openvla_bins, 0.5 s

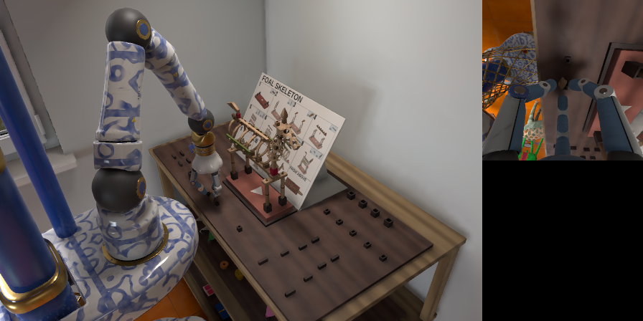R -96 94 1222, 6 82 57, 99 -10 3, 24, tips 0 -20 146, 17 10 146, -17 10 147. Base. Camera 833, -6 -82 -57

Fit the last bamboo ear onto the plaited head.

129 139 136 128 128 128 22 128 133 128 124 125 128 133 126 128 128 128 128
